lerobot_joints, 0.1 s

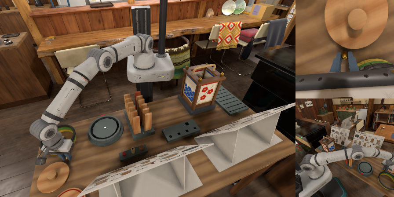R joints 34 76 40 0 64 -30, 681 -415 20, 0 0 -100, -6 -100 0, 17. Torso joints 544. Base. Camera 1044 -35 693, -74 4 -67, 7 100 -2
{"j1.pos": 33.8, "j2.pos": 76.3, "j3.pos": 39.9, "j4.pos": 0.0, "j5.pos": 63.7, "j6.pos": -30.3, "grip.pos": 15, "t1.pos": 544.3, "forward.pos": 0.0, "left.pos": 0.0, "turn_left.pos": 0.0}

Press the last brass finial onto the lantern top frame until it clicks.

{"j1.pos": 33.8, "j2.pos": 75.4, "j3.pos": 40.4, "j4.pos": 0.0, "j5.pos": 64.1, "j6.pos": -30.3, "grip.pos": 0, "t1.pos": 544.5, "forward.pos": 0.1, "left.pos": 0.1, "turn_left.pos": 0.0}
